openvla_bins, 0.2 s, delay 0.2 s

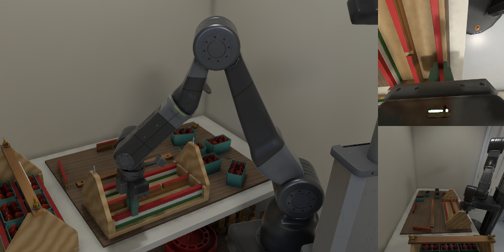R -164 244 1190, -5 89 44, 57 39 -72, 12. Base. Camera 834, 5 -89 -45

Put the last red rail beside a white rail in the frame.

128 128 128 128 128 128 51 128 128 128
